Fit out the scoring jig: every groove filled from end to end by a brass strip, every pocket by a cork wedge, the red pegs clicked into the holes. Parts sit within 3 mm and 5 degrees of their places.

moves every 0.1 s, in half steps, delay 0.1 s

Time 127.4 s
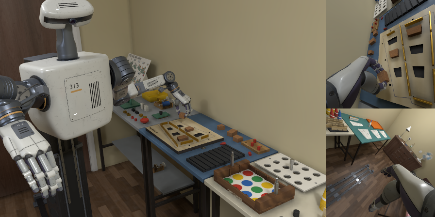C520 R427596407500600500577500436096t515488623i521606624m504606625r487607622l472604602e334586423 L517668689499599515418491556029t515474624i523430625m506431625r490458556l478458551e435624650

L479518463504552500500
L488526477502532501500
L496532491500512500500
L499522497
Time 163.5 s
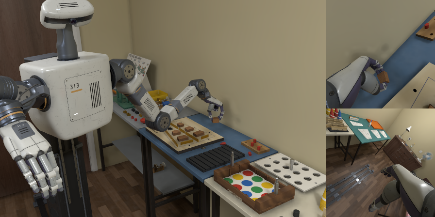C520 R427596407500600500577500436096t515488623i521606624m504606625r487607622l472604602e334586423 L560670673498600502403498477029t515476624i524432625m506432625r491460558l479461553e483647616

L401492498504566505500e439504532
L399496497504566505500r500499499l500499499
L397498496504566505500
L397500496505566503500e407488544
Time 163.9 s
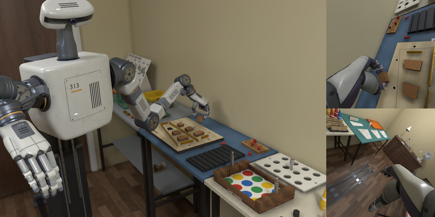C520 R427596407500600500577500436096t515488623i521606624m504606625r487607622l472604602e334586423 L539667673496600508403495525029t515476624i524432625m506432625r490459557l479460552e469648623

L398502498506566501500r500499499l500499499e384474557
L395504499506566501500e373460560
L396508497506566501500e374448554
L402514496504562500500e387442543
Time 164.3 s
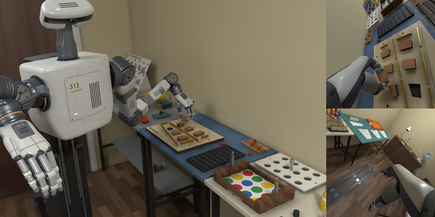C520 R427596407500600500577500436096t515488623i521606624m504606625r487607622l472604602e334586423 L518667673501599514426491567029t515476624i524432625m506432625r490458556l478458551e447644634

L411518496504556500500e414454523
L435526498503540499500
L468534500501520498500
L488532500500508500500
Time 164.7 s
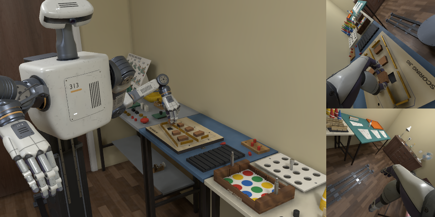C520 R426596407500600500577500436096t515488623i521606624m504606625r487607622l472604602e334586423 L500671672507598517458488590029t515476624i524432625m506432625r490458556l478458551e428635639

hold
hold
hold
L500504500497500501500
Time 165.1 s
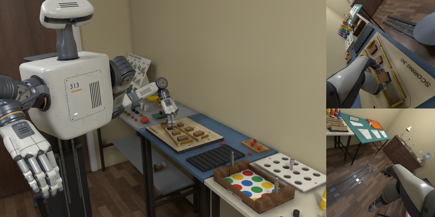C520 R427596407500600500577500436096t515488623i521606624m504606625r487607622l472604602e334586423 L498675672508598517461488591029t515476624i524432625m506432625r490458556l478458551e427636638

L500510500
L500512500497502501500
L500510500
L499506497
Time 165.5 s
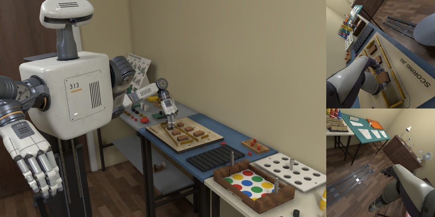C520 R427596407500600500577500436096t515488623i521606624m504606625r487607622l472604602e334586423 L498677672508599515462489592029t515476624i524432625m506432625r490458556l478458551e428636638

L498506495
L501506498491498504500e502490513
L503508504482498508500e512474532
L504510509478500511500
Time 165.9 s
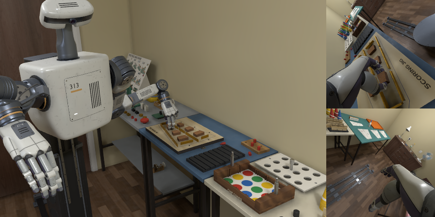C520 R427596407500600500577500436096t515488623i521606624m504606625r487607622l472604602e334586423 L498678672507599512462491592029t515477624i524433625m506433625r490458556l478458551e428635639

L504514509478500511500m500508498r500499500
L503508506
hold
L500502500500500500500
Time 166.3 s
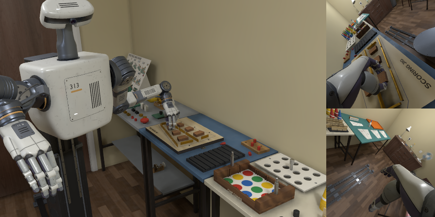C520 R427596408500600500577500436096t515488623i521606624m504606625r487607622l472604602e334586423 L499680673500600499462501592029t515476624i524432626m507432625r490457556l478458551e434632644

L500502500
hold
Lt501486497i499507498m499506498
Lt500495499i500502499m500502499
Lt500501500i500499500m500499500
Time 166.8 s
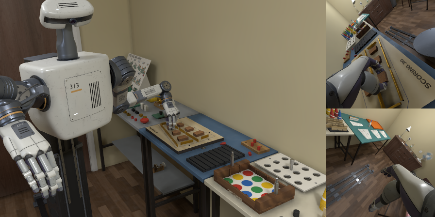C520 R427596407500600500577500436096t515488623i521606624m504606625r487607622l472604602e334586423 L499680673500600499462501592029t515476624i524432626m507432626r490457556l478458551e434632644

Lt500503500i500497500m500497500
Lt500505500i500495500m500495500
Lt500506500i500492500m500492500r500502503l500502504
Lt500503500i500495500m500495500r500502506l500501503
Lr500501505l501502506
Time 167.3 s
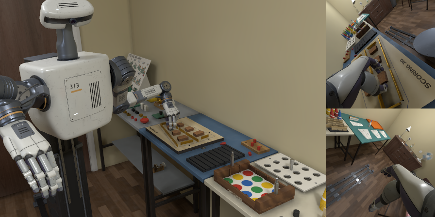C520 R427596407500600500577500436096t515488623i521606624m504606625r487607622l472604602e334586423 L499680673500600499461501592042t515482624i524425625m507425626r490458558l478459552e434632644

L500494500r500501503
L500474500t500499500r500500502l500500503
L500452500r500500502l500500502
L500444500r500500502l500500502
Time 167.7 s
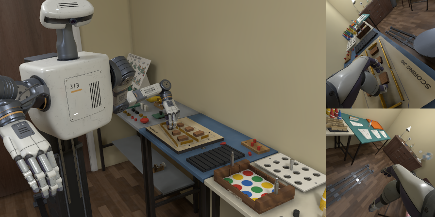C520 R427596407500600500577500436096t515488623i521606624m504606625r487607622l472604602e334586423 L499677673500600499462501592043t515482624i524424625m507424626r490459562l478460557e433631644

L500452500r500500502e490478515
L500472500r500500502e491480513
Ll501500501
Lr500501502
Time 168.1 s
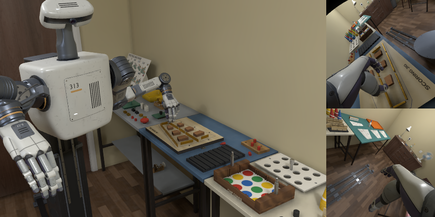C520 R427596407500600500577500436096t515488623i521606624m504606625r487607622l472604602e334586423 L499668673500600499462501592042t515482624i524424625m507424626r490459565l478461559e432627647

hold
L500500500
Lt500503501i499496501m499505498
Lt500512502i497486502m498518487
Lt500523500i495476500m499530468
Lt500526498i494476497m500526458
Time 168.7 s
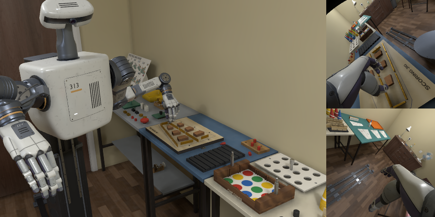C520 R427596407500600500577500436096t515488623i521606624m504606625r487607622l472604602e334586423 L499668673500600499461501592045t515485625i523419627m506431622r490460566l479461560e432627647

Lt501519497i494484496m501514464
Lt500510498m501504483
Lm501502493
Lm500500496
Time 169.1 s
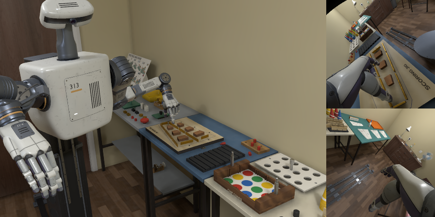C520 R427596407500600500577500436096t515488623i521606624m504606625r487607622l472604602e334586423 L499668673500600499461501592070t515511623i516395624m506457578r490460566l479461560e432627647

hold
Lm500499498
hold
hold
L523498488t500497501i499506502
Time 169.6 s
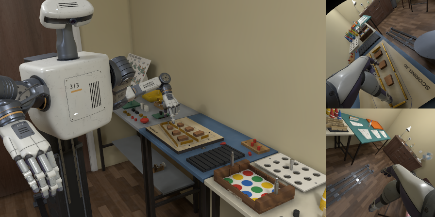C520 R427596407500600500577500436096t515488623i521606624m504606625r487607622l472604602e334586423 L499668673500600499461501592071t515512623i515395624m506457574r490460566l479461560e432627647

L548498472500498500500t500489501i499518502
L574498457
L588498448498496499500t500487500i500512500
L593496444t500489500i500509500
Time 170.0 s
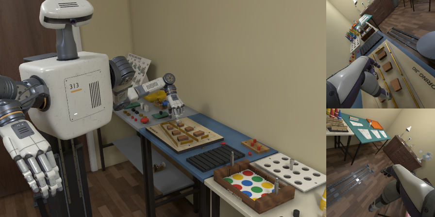C520 R427596407500600500577500436096t515488623i521606624m504606625r487607622l472604602e334586423 L508668667500600499461501592054t515503625i514410626m506457574r490460566l479461560e436629647

L594496445t500488500i500511500
L594496445498498499500t500487500i500511500
L593498444498496499500t500488500i500511500
L594498442499496497500t500490500i500513500
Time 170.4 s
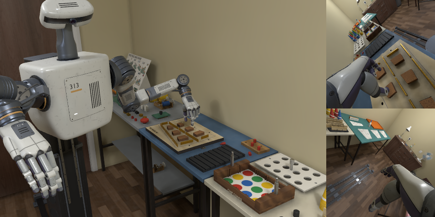C520 R427596407500600500577500436096t515488623i521606624m504606625r487607622l472604602e334586423 L525667657500600498459502591038t515491624i515420626m506457574r490460566l479461560e450631646

L595498443499496497500t500491500i500506500
L594498445t500491500i500507500
L594500447501496498500t501500500i501505499
L593500444499496497500t501495499i502511498m500500499r500499498l500500499
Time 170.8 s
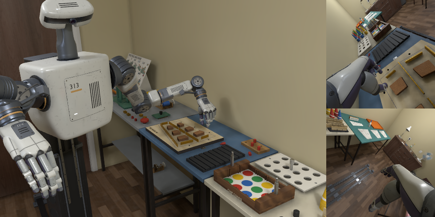C520 R427596407500600500577500436096t515488623i521606624m504606625r487607622l472604602e334586423 L548667643500600497457503590018t515477624i515432626m506457574r490460566l479461560e465632644

L593500444t500499500i500502500m499500500r500499500l500501500
L593500444498498499500t500492499i500505499m500500499r500500499l500500499
L593502444499496497500t500497501i499495501m500500501r500500501l500500501
L593502444499496497500t500498500
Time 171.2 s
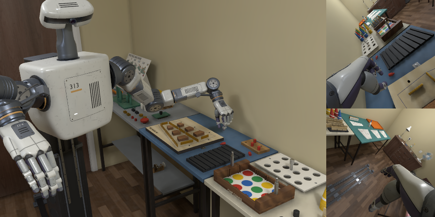C520 R427596407500600500577500436096t515488623i521606624m504606625r487607622l472604602e334586423 L568667630501600496455504589011t515474624i516438625m506457574r490459566l479461559e481630640

L592504446499496497500
L591506447
L582510451
L565512461499498497500
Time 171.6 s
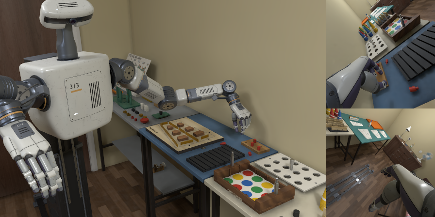C520 R427596407500600500577500436096t515488623i521606624m504606625r487607622l472604602e334586423 L587668618502600496453505588011t515472624i515435626m506457575r490460566l479461560e498625632

L549514470
L529520481500498500500
L514522492500498500500
L505516496
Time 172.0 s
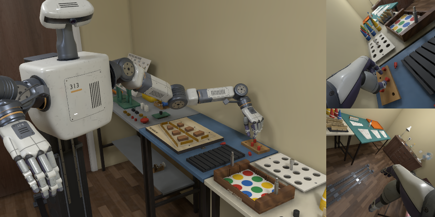C520 R427596407500600500577500436096t515488623i521606624m504606625r487607622l472604602e334586423 L598671612502600496451505587011t515472624i515435626m506457575r490460566l479461560e509621624

L501506498
hold
hold
L500508500
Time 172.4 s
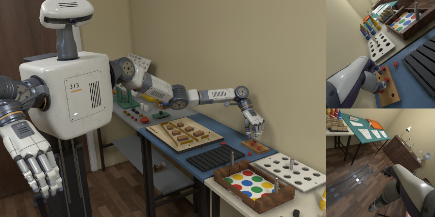C520 R427596407500600500577500436096t515488623i521606624m504606625r487607622l472604602e334586423 L599673611502600495451505587011t515472624i515435626m506457575r490460566l479461560e510621623

L499516502
L500520500
L502520501
L500516500
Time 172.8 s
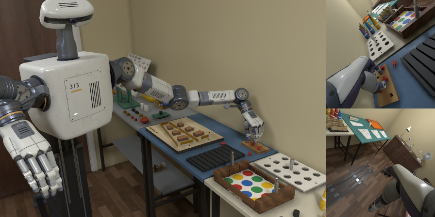C520 R427596407500600500577500436096t515488623i521606624m504606625r487607622l472604602e334586423 L599676611502600495451505587011t515472624i515435626m506457575r490460566l479461560e510622622

L500514500
hold
hold
hold
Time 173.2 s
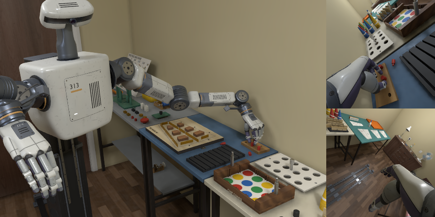C520 R427596407500600500577500436096t515488623i521606624m504606625r487607622l472604602e334586423 L599679611502600495451505587011t515472624i515435626m506457575r490460566l479461560e511622621

Lt500495500i500506500
hold
Li501506500
Lt500496500i501506500
Lt500498500
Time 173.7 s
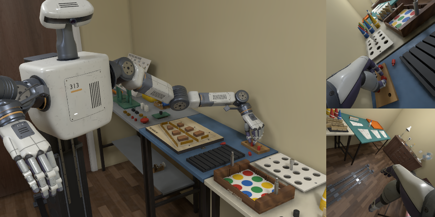C520 R427596407500600500577500436096t515488623i521606624m504606625r487607622l472604602e334586423 L599679611502600495451505587004t515468624i516440626m506457575r490460566l479461560e511622621

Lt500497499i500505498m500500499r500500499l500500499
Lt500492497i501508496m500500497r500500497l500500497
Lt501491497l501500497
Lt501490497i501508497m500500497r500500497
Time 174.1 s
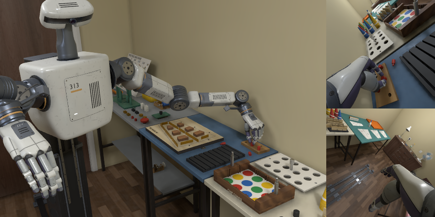C520 R427596407500600500577500436096t515488623i521606624m504606625r487607622l472604602e334586423 L599679611502600495451505587003t515467624i516443625m506456573r490459564l479461558e511622621

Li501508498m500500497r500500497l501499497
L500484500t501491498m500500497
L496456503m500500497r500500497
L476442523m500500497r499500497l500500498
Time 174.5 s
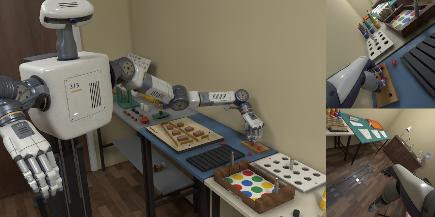C520 R427596407500600500577500436096t515488623i521606624m504606625r487607622l472604602e334586423 L599676611502600495451505587002t515467624i516442626m506456570r491460561l479460555e510622621

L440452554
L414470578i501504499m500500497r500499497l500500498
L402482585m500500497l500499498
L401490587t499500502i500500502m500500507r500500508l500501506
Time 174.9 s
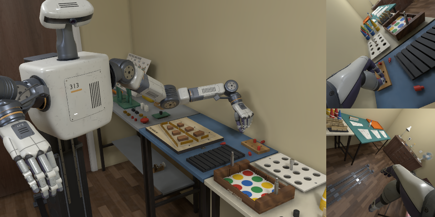C520 R427596407500600500577500436096t515488623i521606624m504606625r487607622l472604602e334586423 L588668621503600496451505587000t516461623i517448624m506456567r490460559l479460553e499624633

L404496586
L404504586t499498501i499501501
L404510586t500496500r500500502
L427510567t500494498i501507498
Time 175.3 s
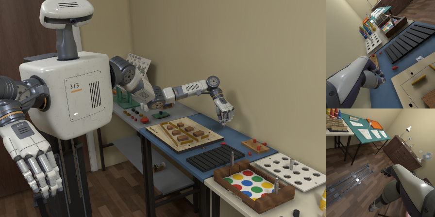C520 R427596407500600500577500436096t515488623i521606624m504606625r487607622l472604602e334586423 L565667642503600495451505587000t515461625i516448626m506456574r490460566l479461559e481627642

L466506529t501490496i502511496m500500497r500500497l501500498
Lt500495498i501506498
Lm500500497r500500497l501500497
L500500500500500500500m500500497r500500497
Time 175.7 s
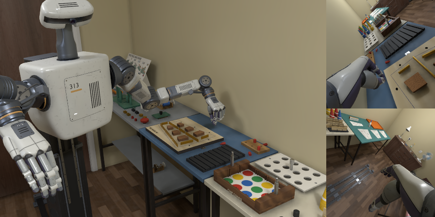C520 R427596407500600500577500436096t515488623i521606624m504606625r487607622l472604602e334586423 L558668648503600495451505587000t515460624i517449625m506456571r490460564l479461557e474628645

L507498492500494500500t501496499i501503499
L526498473500482500500t501502499i500497500m500501500r499500500l500500501
L550498447500468500500t500509500i499489501m500500504r500500502
L569498429500456500500t500512500i498486500m500500505r500500504
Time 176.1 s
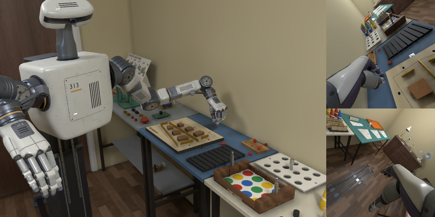C520 R426596408500600500577500436096t515488623i521606624m504606625r487607622l472604602e334586423 L562667645503600496443505582000t515461624i517448625m506457569r490460562l479461556e474629644

L580496417500448500500r500500502l500500502
L582498413501446498500r500500502
L583500411501446498500l500500502
L582502413500446500500r500500501
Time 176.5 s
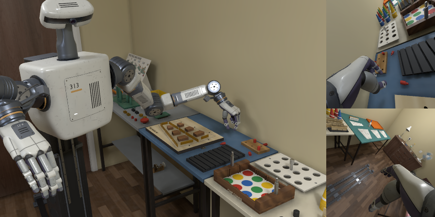C520 R427596407500600500577500436096t515488623i521606624m504606625r487607622l472604602e334586423 L579667627504600497417505556011t515472624i515435626m506456574r490460565l479461558e478634637

L584504414500444500500
L581506415501446498500e558518432
L575510423501452498500
L561514435501460498500
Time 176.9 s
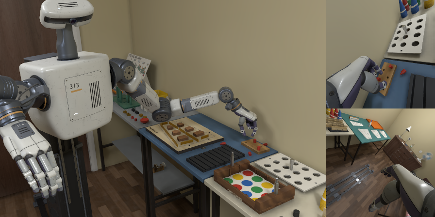C520 R427596407500600500577500436096t515488623i521606624m504606625r487607622l472604602e334586423 L596668609505600499402505520012t515472624i515435626m506456574r490460566l479461559e489638626

L544520453501470498500
L522526476500484500500
L510526490500494500500
L503516499
